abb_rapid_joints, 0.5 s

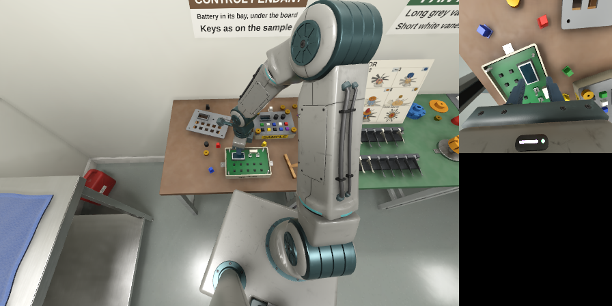R joints -25 38 17 123 -28 22 -30, 381 263 84, 0 0 -100, 100 8 0, 42. Torso joints 572. Base. Camera -16 172 785, 45 16 -88, 33 -94 0
MoveAbsJ [-25.1,38.2,16.7,123.1,-28.5,22.0,-29.8], vmax, fine, tool0;
g_MoveTo 42.0;
Set_torso [572.4];
Set_base [0.0,0.0,0.0];

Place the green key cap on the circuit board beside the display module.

MoveAbsJ [-25.2,42.4,9.7,110.8,-13.5,27.7,-8.4], vmax, fine, tool0;
